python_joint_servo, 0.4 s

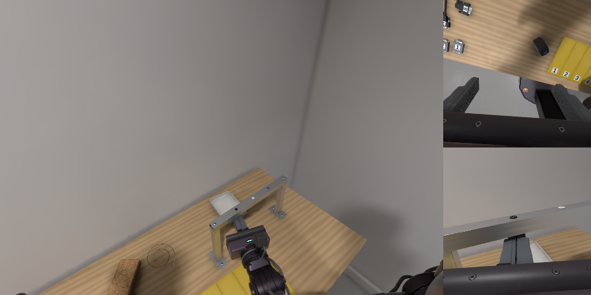R joints -5 -7 -42 81 73 13 5, 506 -121 152, 87 -50 4, -50 -87 -1, 0. L joints -24 130 27 115 -71 31 138, 423 321 344, 0 0 -100, 0 -100 0, 110. Torso joints 811. Base. Camera 245 194 671, 59 -60 -55, -73 -68 -4
right.servo_j([-0.086, -0.130, -0.728, 1.411, 1.271, 0.232, 0.095])
right.gripper.move(0.000)
left.servo_j([-0.411, 2.261, 0.476, 2.013, -1.241, 0.541, 2.410])
left.gripper.move(0.110)
torso.move(0.811)
base.move(0.000, 0.000, 0.000)

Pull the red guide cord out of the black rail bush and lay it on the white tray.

right.servo_j([-0.086, -0.132, -0.721, 1.391, 1.264, 0.223, 0.102])
left.servo_j([-0.413, 2.264, 0.478, 2.009, -1.241, 0.543, 2.410])
